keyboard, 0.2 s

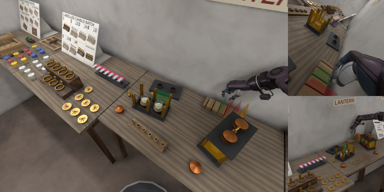R 411 481 399, 0 100 0, -76 0 65, 8, tips 12 25 104, 13 54 105, 5 37 62, -8 34 55, -18 33 50. Base. Head 4 50. Camera 594, 0 76 65, 100 0 0

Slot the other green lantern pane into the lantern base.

> f3 x1 thumb 0 2 0 index 0 -2 0
